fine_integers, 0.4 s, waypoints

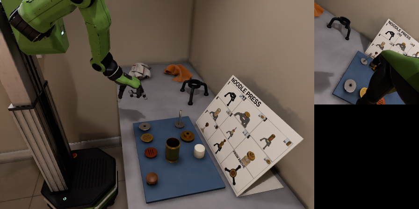R 412 -243 191, 0 0 -100, 100 0 0, 72, tips 15 -12 123, 15 106 124, 6 44 75, -10 40 66. Base. Camera 394 -1011 701, 14 80 -58, 99 -16 0
41238,-24289,19066,-22209,-22204,13,7194,1511,-1230,12298,1533,10552,12377,598,4375,7456,-1006,4035,6596,0,0,0

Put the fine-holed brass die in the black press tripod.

41175,-24257,19096,-22221,-22209,-1,7164,1493,-1193,12310,1559,10563,12422,584,4320,7507,-1007,3997,6649,1940,126,1327
